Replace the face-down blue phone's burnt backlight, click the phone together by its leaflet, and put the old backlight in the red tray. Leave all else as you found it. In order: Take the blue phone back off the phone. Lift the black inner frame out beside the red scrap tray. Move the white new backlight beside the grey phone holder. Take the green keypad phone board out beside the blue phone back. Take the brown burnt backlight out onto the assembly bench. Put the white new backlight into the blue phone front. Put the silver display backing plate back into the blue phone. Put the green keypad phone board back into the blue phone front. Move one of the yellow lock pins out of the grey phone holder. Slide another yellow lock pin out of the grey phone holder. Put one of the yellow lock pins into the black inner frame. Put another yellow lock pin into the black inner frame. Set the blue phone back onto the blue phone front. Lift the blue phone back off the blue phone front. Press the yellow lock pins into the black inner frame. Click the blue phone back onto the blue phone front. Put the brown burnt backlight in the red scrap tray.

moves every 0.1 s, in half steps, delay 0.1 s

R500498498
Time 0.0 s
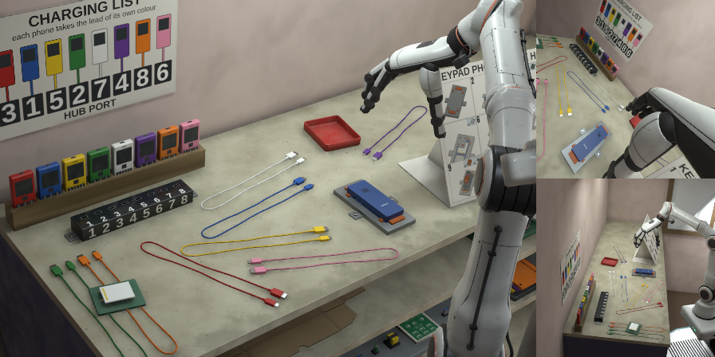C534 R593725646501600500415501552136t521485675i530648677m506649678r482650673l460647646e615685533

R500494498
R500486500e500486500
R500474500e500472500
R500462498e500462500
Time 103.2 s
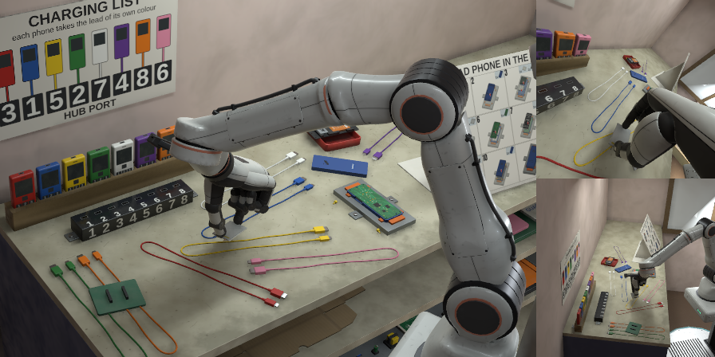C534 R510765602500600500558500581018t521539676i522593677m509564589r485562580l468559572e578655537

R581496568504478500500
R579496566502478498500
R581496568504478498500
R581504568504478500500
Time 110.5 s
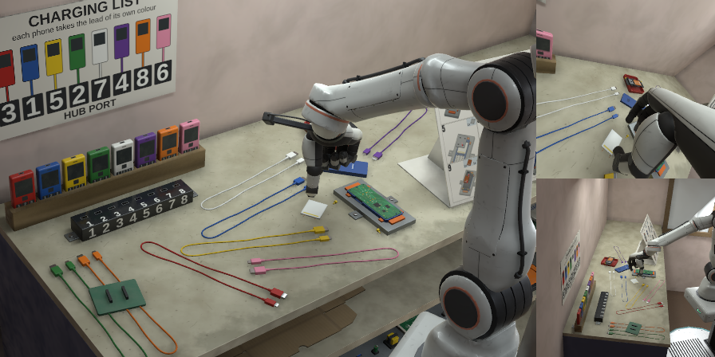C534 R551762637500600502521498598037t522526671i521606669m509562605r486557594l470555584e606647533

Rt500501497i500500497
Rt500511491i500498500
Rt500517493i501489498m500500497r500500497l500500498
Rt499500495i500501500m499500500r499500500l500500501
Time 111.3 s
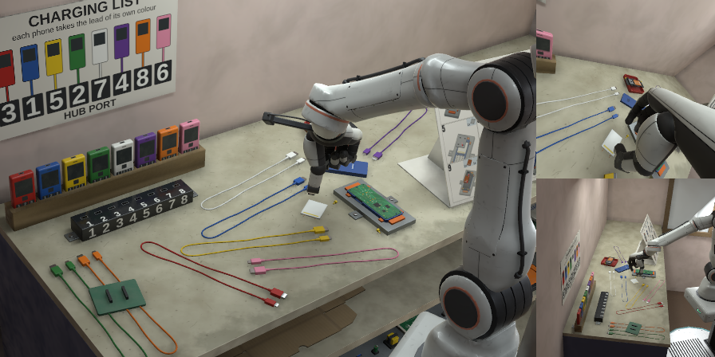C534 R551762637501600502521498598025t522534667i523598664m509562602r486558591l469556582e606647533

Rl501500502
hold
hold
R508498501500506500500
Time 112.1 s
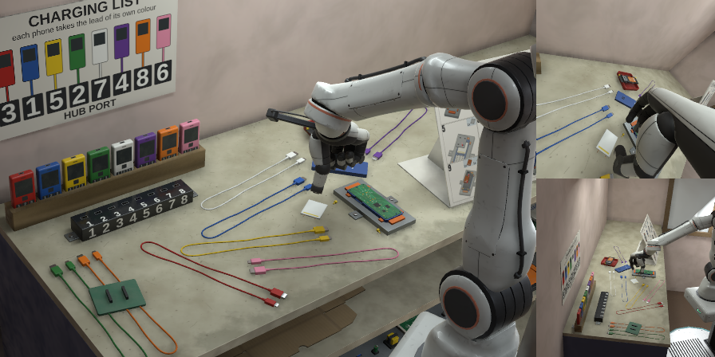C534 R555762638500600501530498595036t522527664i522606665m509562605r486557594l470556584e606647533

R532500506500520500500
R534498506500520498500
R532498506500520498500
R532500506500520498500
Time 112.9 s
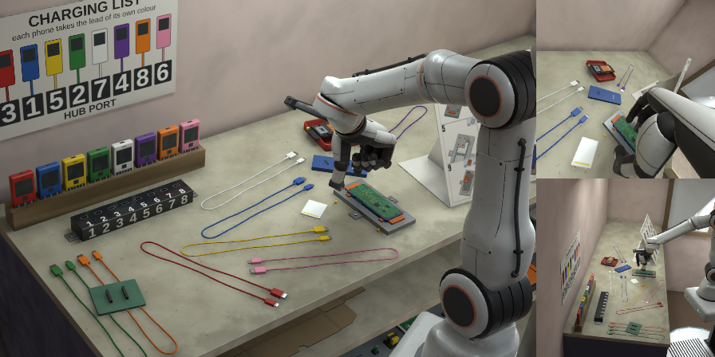C534 R570762641501600501557499582036t522527664i522606665m509562605r486557594l470556584e605647535

R531500506500520498500
R532502506500520498500
R532504506500520498500
R532506506500522498500
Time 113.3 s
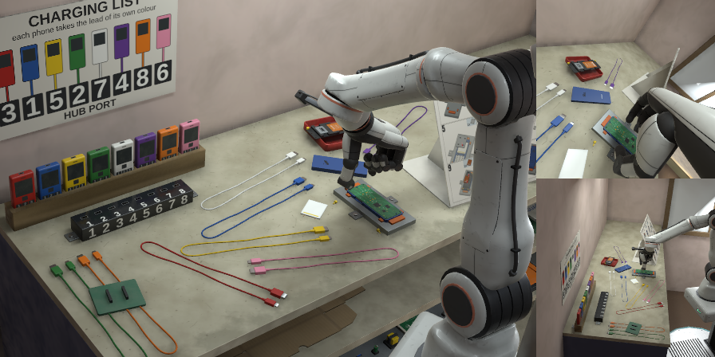C534 R577762642501600501569499572036t522527664i522606665m509562605r486557594l470556584e605648537

R529510506500522498500
R522516504500516500500
R516526503
R510528499
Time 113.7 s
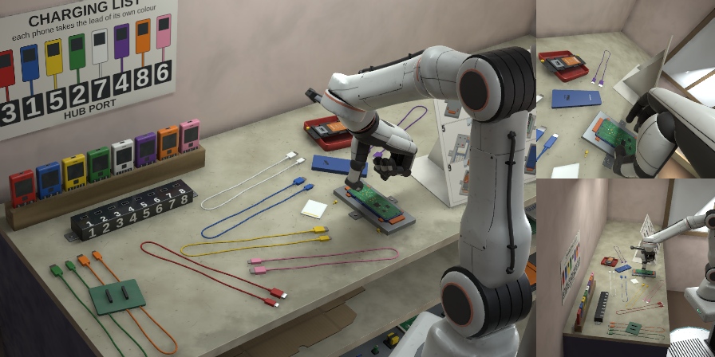C534 R582765644501600501579499562036t522527664i522606665m509562605r486557594l470556584e603648541

R504524498
R500516498
hold
hold
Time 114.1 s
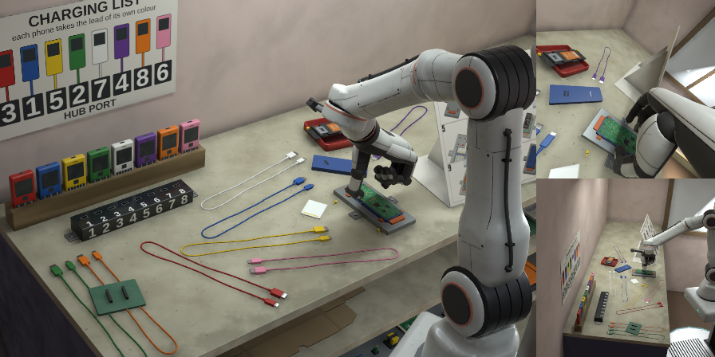C534 R583770644501600501578499562036t522527664i522606665m509562605r486557594l470556584e602649544

hold
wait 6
R500508504
R499518508
R497526510
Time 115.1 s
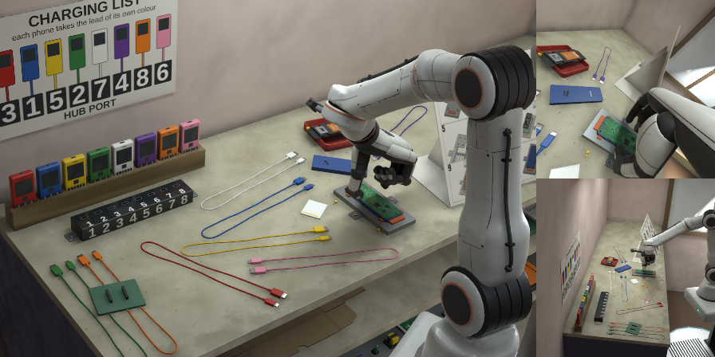C534 R583771644501600501578499562036t522527664i522606665m509562605r486557594l470556584e602649544

R497526510
R498520506502500500500
R500512500
R500508498
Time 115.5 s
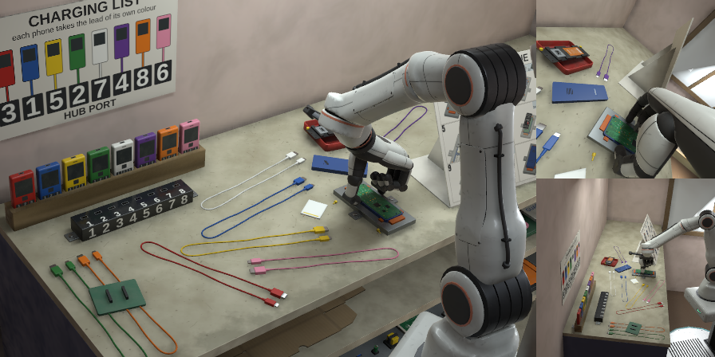C534 R582776646501600501578499562036t521527663i522606665m509562605r486557594l470556584e599651549

Rt501499501
hold
Ri499500501
Rt502502497i501497495
Rt503505492i502495492
hold
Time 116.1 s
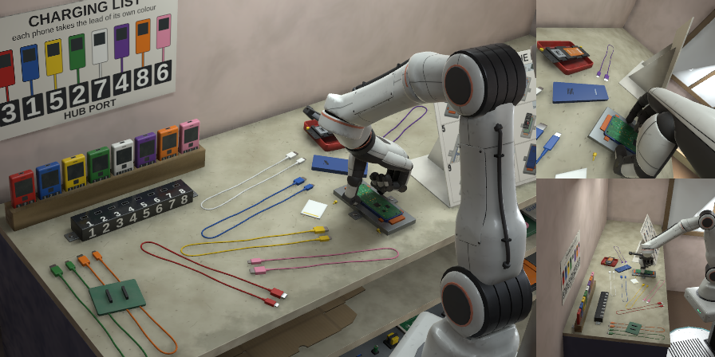C534 R582777646501600501578499562033t522529661i522604662m509562605r486557594l470556584e599651549

Rt501503495i501496496
Rt500502499i500496499
Rt500502500i500495500
Rt500503500i500495500
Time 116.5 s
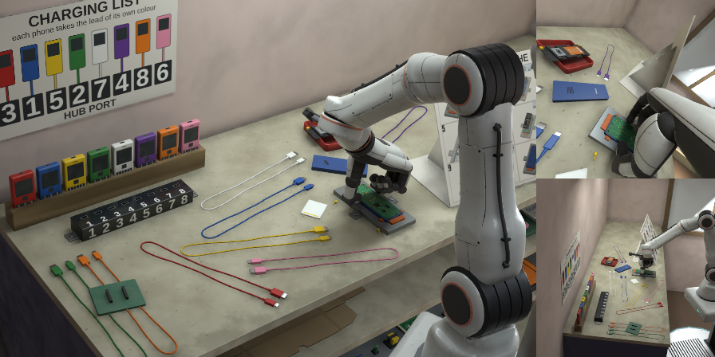C534 R582777646501600501578498562026t523533655i524598656m509562605r486557594l470556584e599651549

Ri500499500
Rt501505500
Rt501505500
Rt500500499i500498499
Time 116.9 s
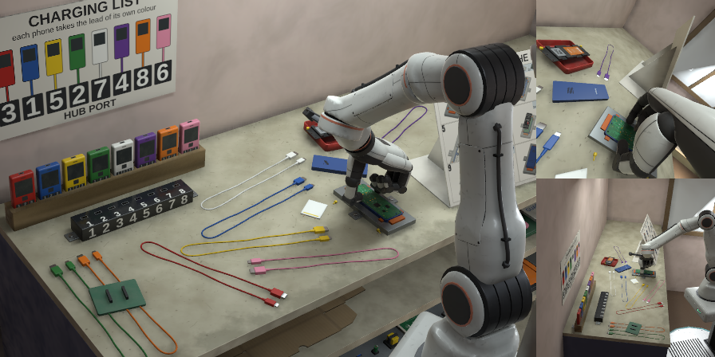C534 R582777646501600501578498562022t524537655i524597657m509562605r486557594l470556584e599651549

Rt500501499i501495498m500500498r500500498l500500498
Rt500502499i501494498m500499495r500500496l500500496
Rr500500496l501500496
Rm500500495r500500496l501501496
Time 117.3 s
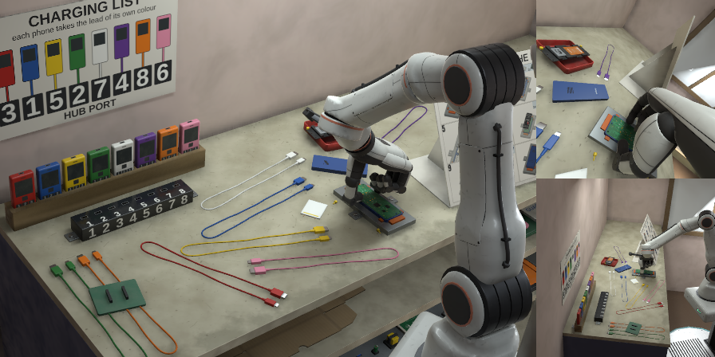C534 R582777646501600501578498562021t524537655i524596656m509562602r486557591l470556582e599651549

Rm500500496r500500496l501501497
Rm500500496r500501496l500501497
Rm500500496r500501496l500501497
R500498498m500500496r500501496l500501497
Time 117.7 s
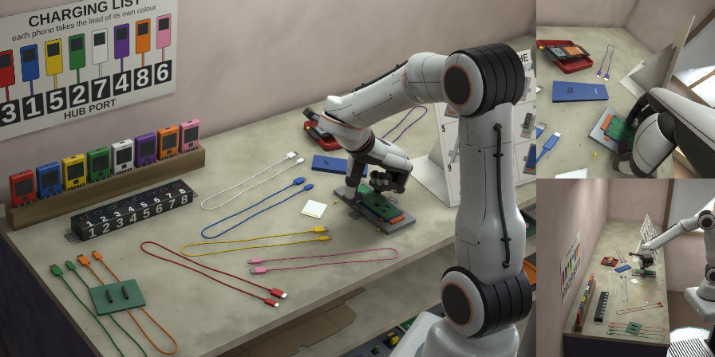C534 R582777646501600501578498562021t524537655i524596656m509562596r486557586l470557577e599651549

R500496498
R500494498m500501497r499502498l500501498
R500492498
R500490498
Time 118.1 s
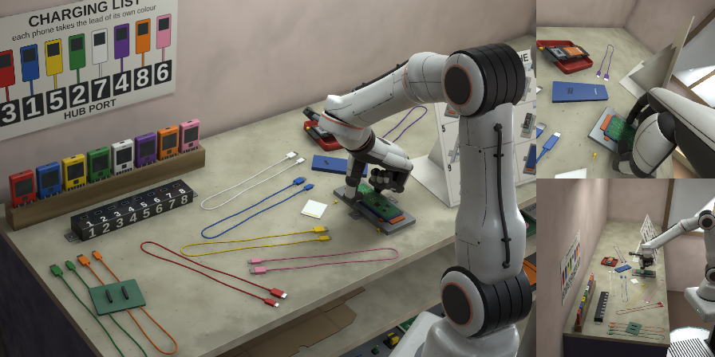C534 R582777646501600501578498562021t524537655i524596656m509562592r486559582l469559574e599651549

R500490498
R500488500
R500486500
R502482500
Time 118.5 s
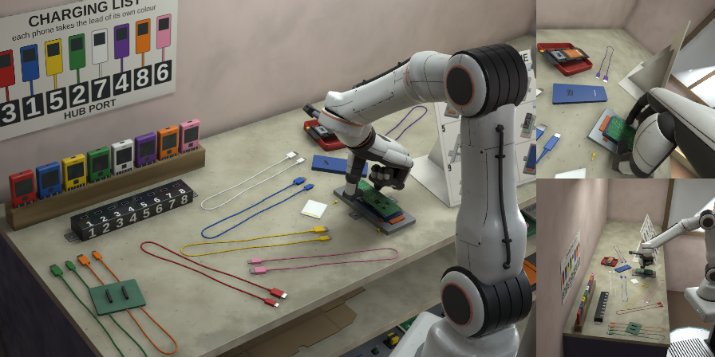C534 R582774646501600501578498562022t524536655i524596656m509563591r485559582l469559574e600650548

R502482498
R500484498
R500488498
R500492500
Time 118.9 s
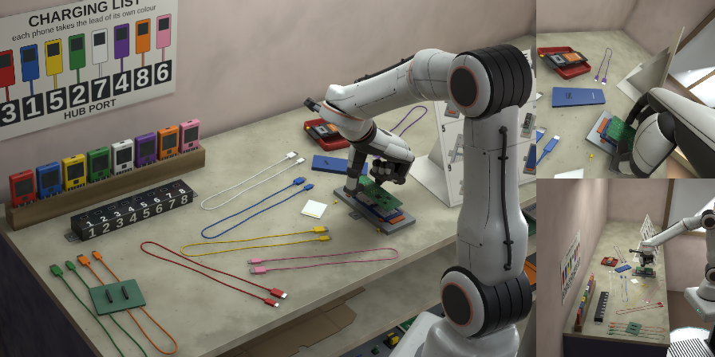C534 R582771646501600501578498562022t524536655i524596656m509563591r485559582l469559574e601650546

hold
R502498500
R502498498
hold
hold
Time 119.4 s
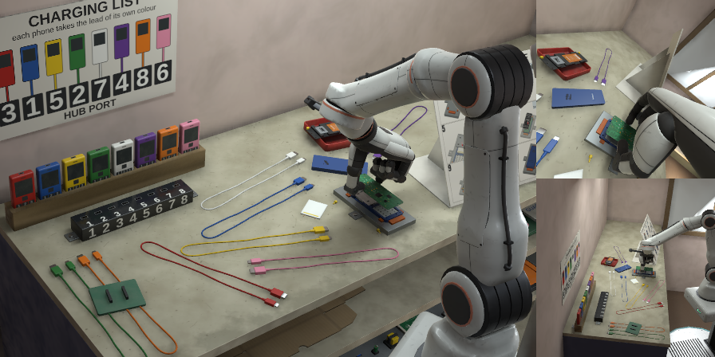C534 R582770646501600501578498562022t523536655i524596656m509563591r485559582l469559574e601650545

hold
R493490509500496500500
R485482519500492500500
R472484534500486500500
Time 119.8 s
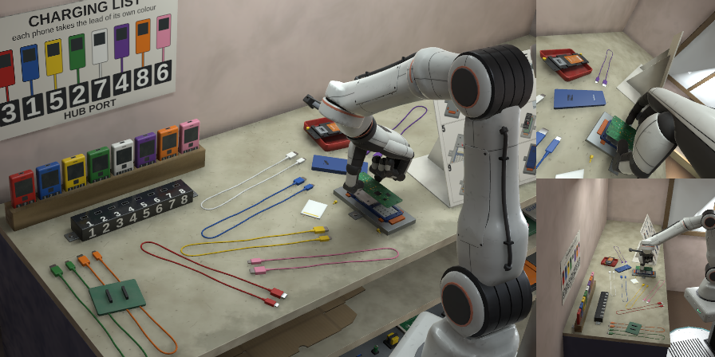C534 R581769647501600501577498564022t523536655i524596656m509563591r485559582l469559574e601650546

R461494547500482500500
R454500557500478500500
R451500564500476500500
R453498564502476502500
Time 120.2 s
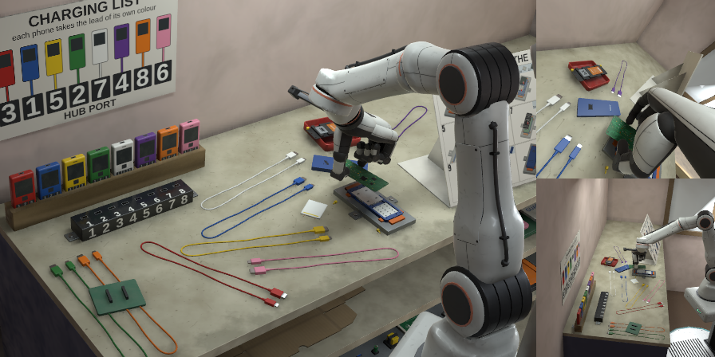C534 R572768658502600500567498574022t523536655i524596656m509563591r485559582l469559574e598652551

R452498562502474502500
R452504560502474502500
R452510560502476502500
R452516562502476504500
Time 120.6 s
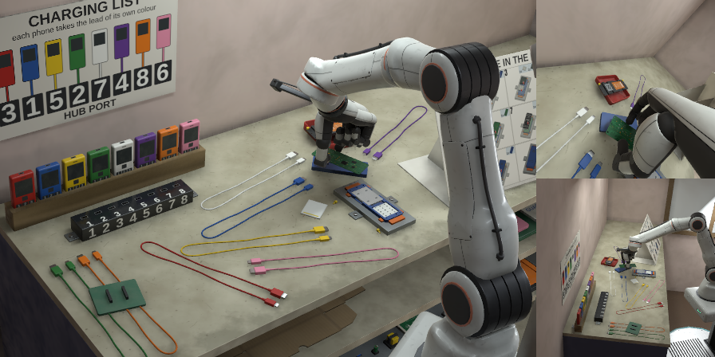C534 R561769672502600500552499585022t523536655i524596656m509563591r485559582l469559574e593656560

R456522557504478504500
R467530545504484502500
R476536532504488502500
R487532517
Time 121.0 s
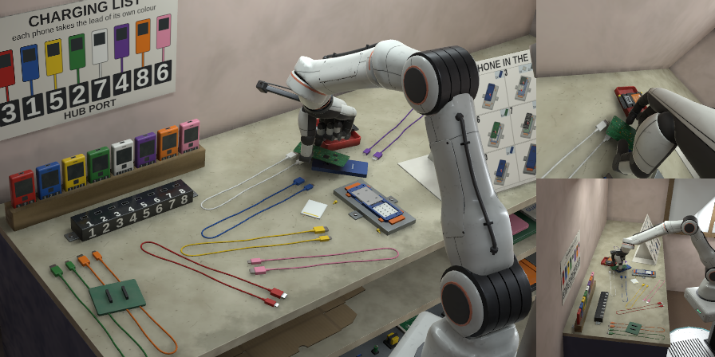C534 R552775684502600500539499592022t523536655i524596656m509563591r485559582l469559574e588663569

R498522502502498502500
R502510498
hold
R502500498502500502500
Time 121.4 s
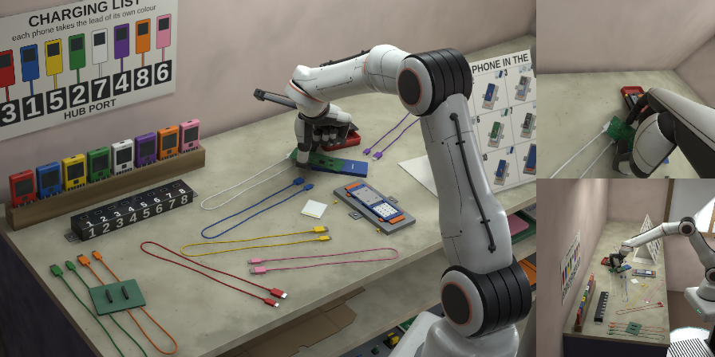C534 R551779685501600501537499593022t523536655i524595656m509563591r485559582l469559574e587666572

hold
hold
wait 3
Rt500502499i500498499
R502500498t499500500i500499500
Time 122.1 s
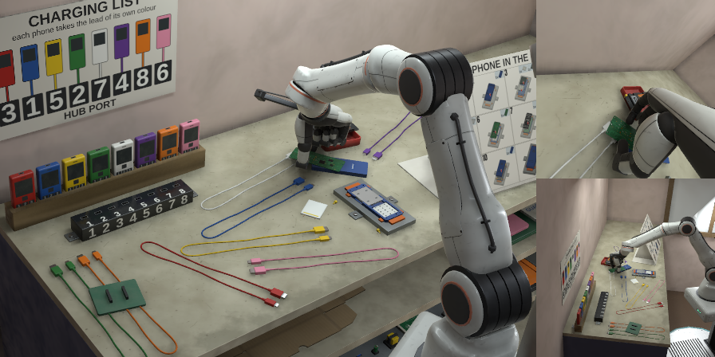C534 R551780685501600502537498593022t523536655i524596656m509563591r485559582l469559574e587665572

Rt500499500i500501500
Rt500498500i500502500
Rt500497500i500503500
Rt500496500i500503500
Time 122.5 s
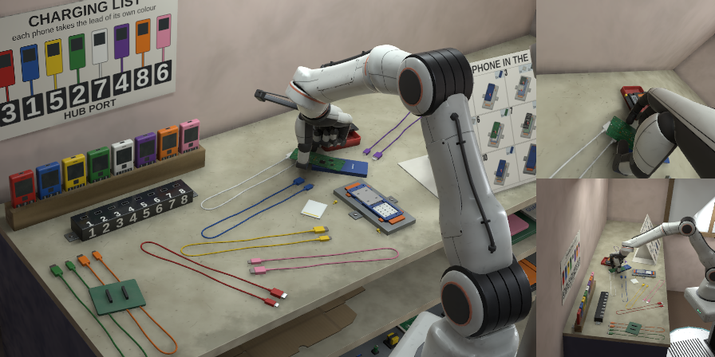C534 R551780685501600502537498593023t523535654i524597656m509563591r485559582l469559574e587665572

Ri500503500
Rt500499500m500499504r500499503l500499502
Ri499501500m500499508
Rm500500509r501496505l501497505
